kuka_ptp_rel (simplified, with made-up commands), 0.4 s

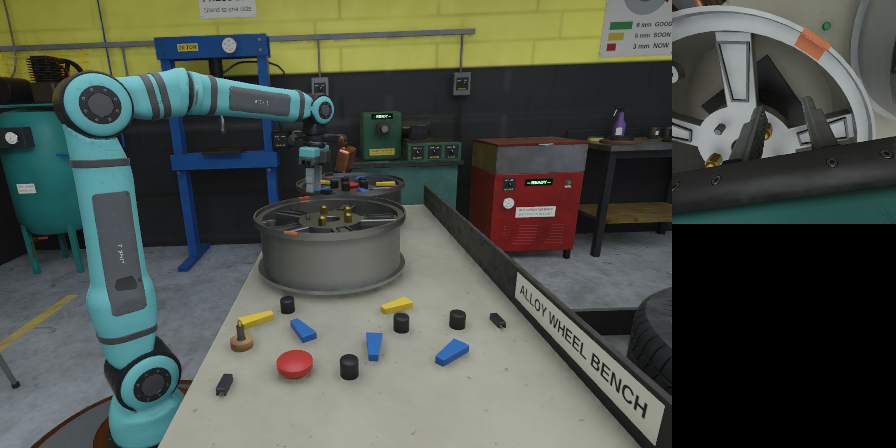R joints 18 -4 101 4 85 63, 586 -153 210, -2 8 -100, 99 15 0, 40. Base. Camera -382 -809 435, 82 49 -28, 51 -86 -3

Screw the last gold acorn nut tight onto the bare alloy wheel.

PTP_REL {A1 -3.73, A2 2.65, A3 -2.74, A4 -1.63, A5 4.66, A6 -34.09}
